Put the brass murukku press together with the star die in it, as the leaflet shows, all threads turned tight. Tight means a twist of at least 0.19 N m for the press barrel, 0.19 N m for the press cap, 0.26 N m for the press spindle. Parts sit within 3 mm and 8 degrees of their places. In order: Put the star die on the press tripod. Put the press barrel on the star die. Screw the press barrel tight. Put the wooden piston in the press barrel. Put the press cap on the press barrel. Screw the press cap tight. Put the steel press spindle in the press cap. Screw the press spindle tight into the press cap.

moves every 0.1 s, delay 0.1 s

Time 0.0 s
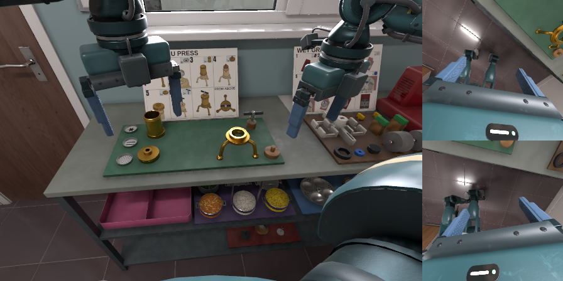C542 R553563330500600499587500549110e616520290 L470552320500600501587500549110e419504265

hold
B503498495
B511493483
B521486467
B531479453
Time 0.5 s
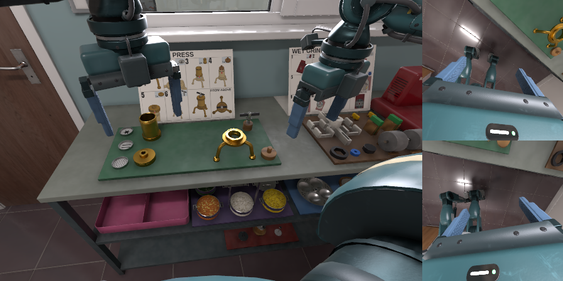C541 R553563330500600499587500549110e616520291 L470552320500600501587499549110e419504266

B539473440
B543469433
B545467429
B544468431
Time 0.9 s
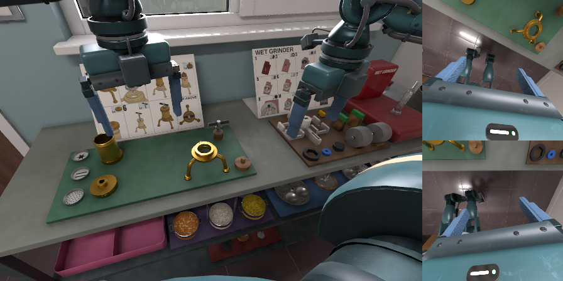C541 R553563330500600499587500549110e614520290 L470552320500600501587500549110e418504260

B540472437
B533477447
B525482459
B515489475
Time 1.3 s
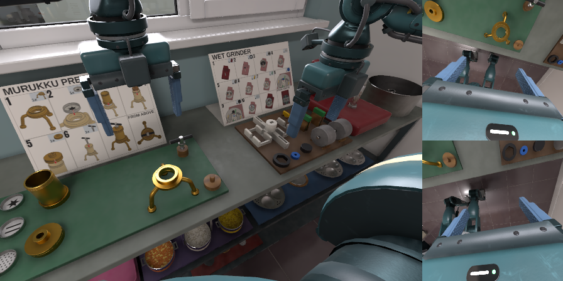C542 R553563330500600499587501549110e616520290 L470552320500600501587500549110e419504265

hold
hold
hold
hold
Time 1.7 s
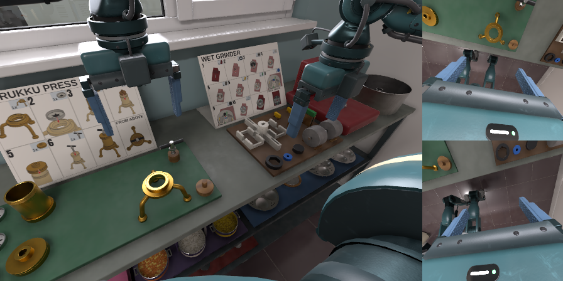C541 R553563330500600499587500549110e616520291 L470552320500600501587500549110e419504266

hold
hold
hold
L486501499500498500462
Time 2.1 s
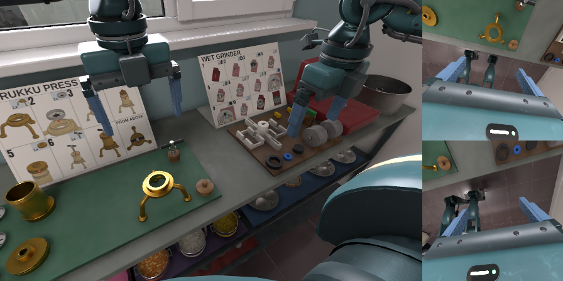C541 R553563330500600499587500549110e616520290 L470552320500600501587500549110e419504265

L471502499500497500500
L455505498500495500500
L447507497500494500500
L441510497500493500500
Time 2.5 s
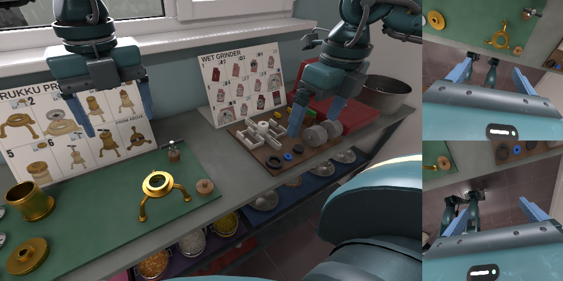C541 R553563330500600499587500549110e616520290 L456554319500600501585500553085e411505262

L440512497500493500500e468508479
L440514497499493500500e471509478
L440515497500493500500e473511479
L441517498500493500500e475514480
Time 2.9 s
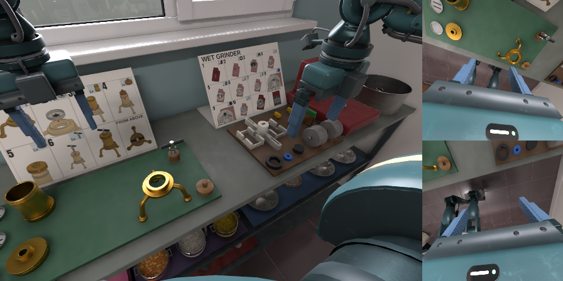C541 R553563330500600499587500549110e616520290 L431559318500600500579499562072e397509253

L441518498500494500500e479513482
L442519498500494501500
L443521497500493501500
L443524497500493500500
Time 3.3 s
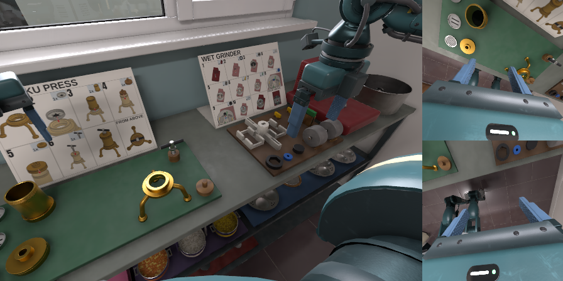C541 R553563330500600499587500549110e616520290 L406567317500600501572499569072e387515245

L444526497500493500500
L446529498500494500500
L447532498500494501500
L450535498500494501500
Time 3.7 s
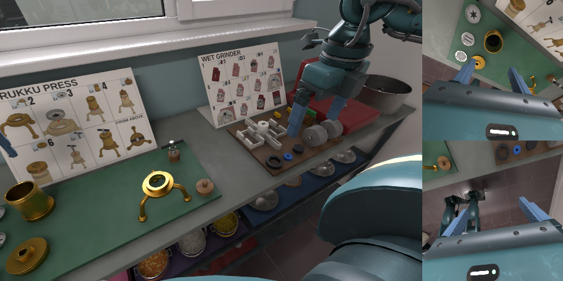C541 R553563330500600499587500549110e616520290 L382579315501600500565499576072e382523240

L453539498500495500500
L458544498500495500500
L463548499500496500500
L473550500500497501500e504525511
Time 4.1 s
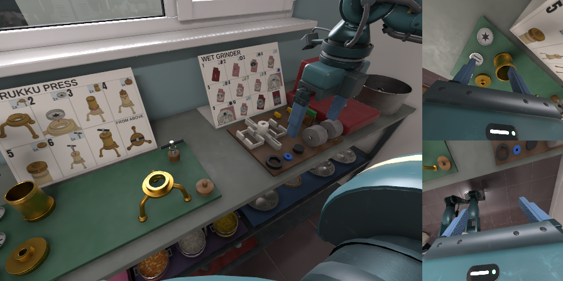C541 R553563330500600499587500549110e616520290 L363596314501600500559500580072e380532241

L483549500500498501500e505523510
L492541501e505519509
L497530501501499500500
L500514501
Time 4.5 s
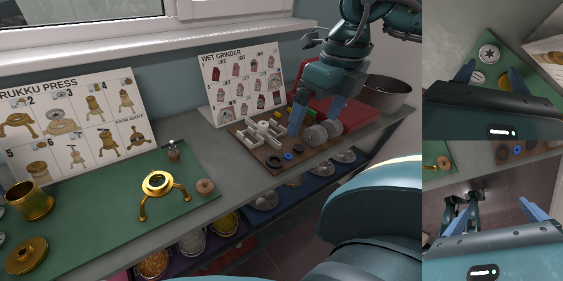C542 R553562330500600499587500549110e616520290 L356614314500600499558500582072e383542246

hold
L500500500
hold
hold
L495508498
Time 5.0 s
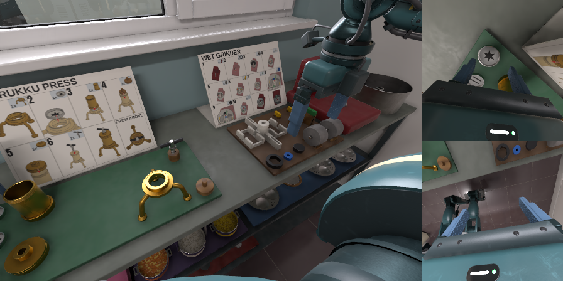C542 R553562330500600499587500549110e616520290 L356616314500600500557500582072e383543246

L491517497
L492521498
L495519499
L498512499
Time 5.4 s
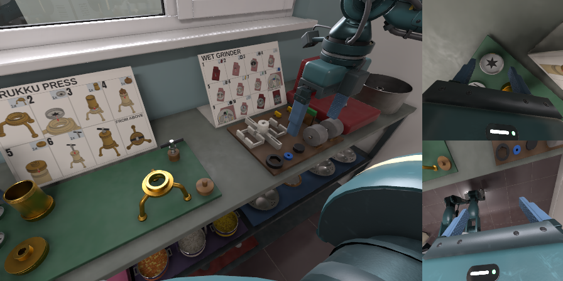C542 R553562330500600499587500549110e616520290 L353623313500600500557500582072e384547247

hold
hold
L500500500500500500460
L500500500500500500460
L500500500500500500460
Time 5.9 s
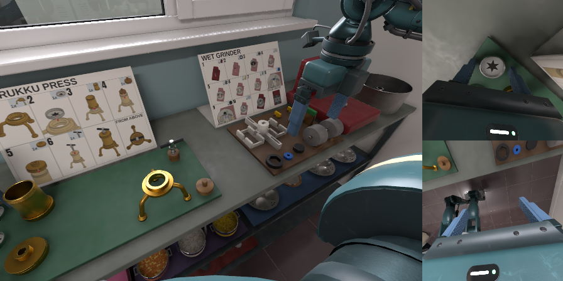C542 R553562330500600499587500549110e616520290 L352625313500600500557500582068e384549248

L500500500500500500460
L500500500500500500460
L500500500500500500490
L500500500500500500490
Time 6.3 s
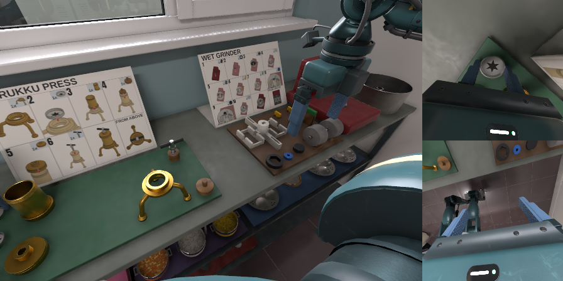C541 R553562330500600499587500549110e616520290 L352625313500600500557500582052e384549248

L500500500500500500490
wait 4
L501485500
L503469501500499500500
L511454502500495500500
L522449503499491500500
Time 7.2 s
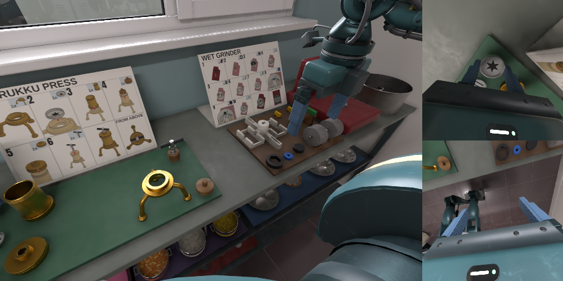C541 R553562330500600499587500549110e616520290 L353616313500600500556500583052e383545246

L534449504499485500500
L545454506500480500500
L554462507500477500500e502472497
L559470508499475500500e507474503
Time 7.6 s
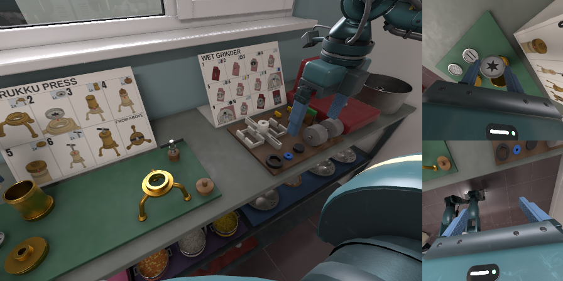C541 R553562330500600499587500549110e616520291 L369596315499600501535500594052e381533242

L562477508499474499500
L564481509500473499500
L565486509500472500500
L565489509500472500500
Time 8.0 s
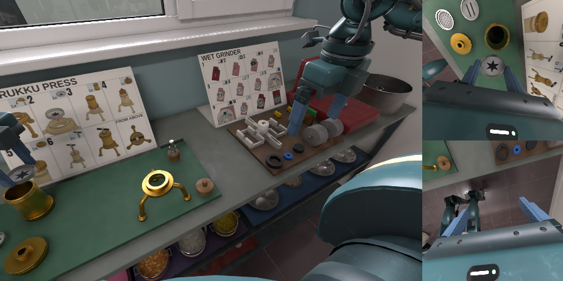C541 R553562330500600499587500549110e616520291 L399586320499600500491500600052e386522246

L565492509500472499500
L566495509500471499500e526485524
L566499509500471500500e530487526
L566501509500471500500
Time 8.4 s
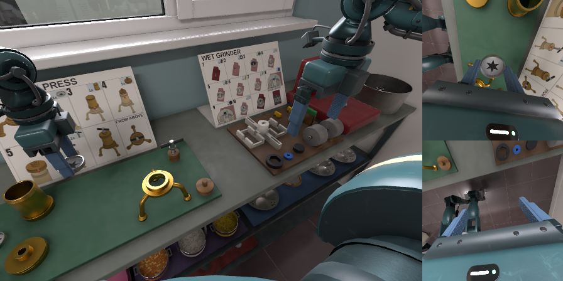C541 R553562330500600499587500549110e616520290 L424584323500600500456500590052e393518253

L565504508500472500500
L565507509500471500500
L562513509500473500500
L554518508500476500500
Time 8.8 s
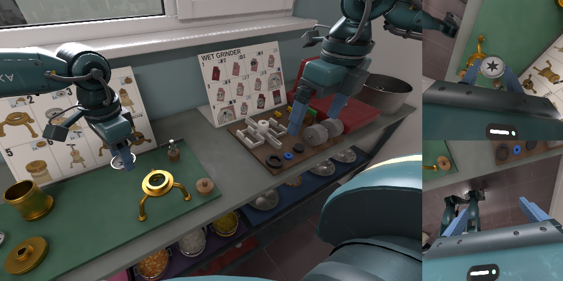C541 R553562330500600499587500549110e616520291 L451586327499600500424500565052e408515265

L536521505500484499500
L519522502500491499500
L506514501
L501505500
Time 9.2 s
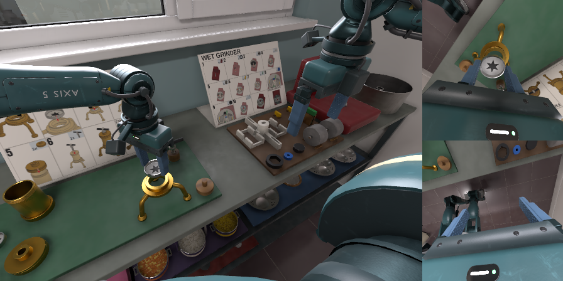C542 R553562330500600499587500549110e616520290 L465595329500600500412500548052e420520273

hold
hold
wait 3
L498506501
L496512502
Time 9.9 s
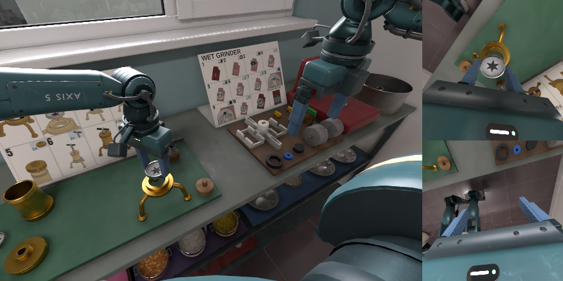C541 R553562330500600499587500549110e616520290 L465595329500600500412500548052e420520273

L495517501e500506502
L496517501
L499515500
L500513500
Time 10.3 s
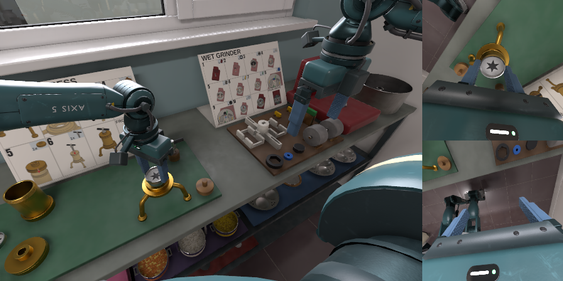C541 R553562330500600499587500549110e616520290 L463602330500600500412500548052e419523273

L500508500
hold
hold
hold
L500501500500500500513
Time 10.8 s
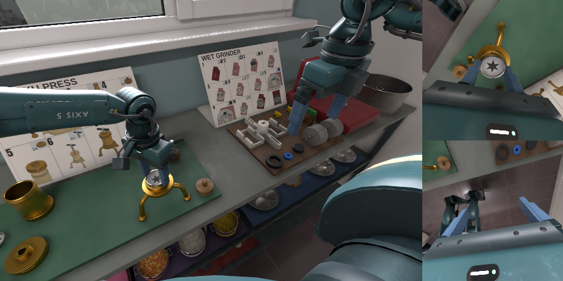C541 R553562330500600499587500549110e616520291 L463605330500600500412500548052e420524274

hold
L500501500
hold
L497494500500499500500
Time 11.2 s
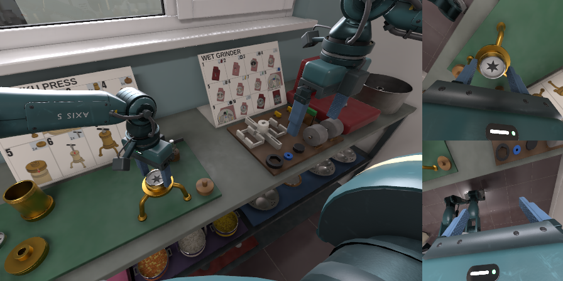C542 R553562330500600499587500549110e616520290 L463605329500600500412500548065e420524274

L493483499500497500500
L480478498500491500500
L462482495500482500500
L447488493500476500500
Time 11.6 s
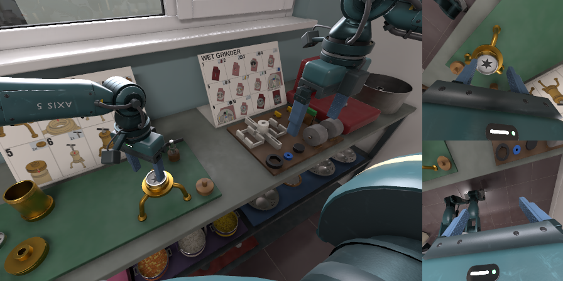C541 R553562330500600499587500549110e616520290 L454598328500600500406500535065e413520270

L441491492500473500500
L440493492499472500519
L440495493499472500500e474493477
L440496493500473501500
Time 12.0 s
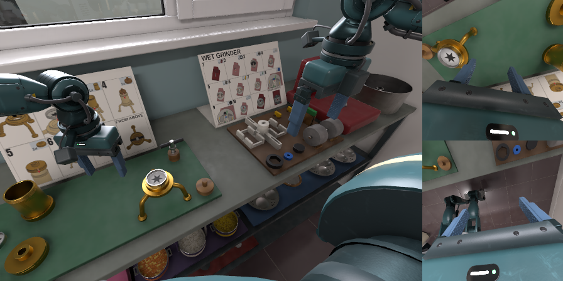C541 R553562330500600499587500549110e616520290 L429595325501600500400501496080e400516260

L439496492500472501500
L440497492499472500500
L440498493499472500500
L442500493500474501500
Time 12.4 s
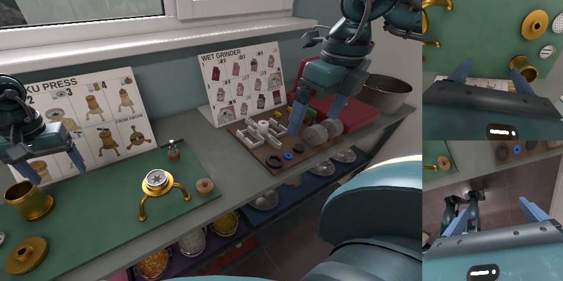C541 R553562330500600499587500549110e616520290 L407593322501600500408501460084e393516253

L445500493500475501500e484511485
L456503494500480500500
L471508496500487500500
L485509498500493501500
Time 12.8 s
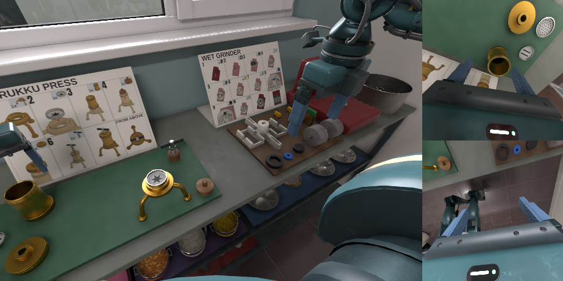C541 R553562330500600499587500549110e616520291 L386594319501600500426501432084e387520247

L495505500
hold
hold
hold
hold
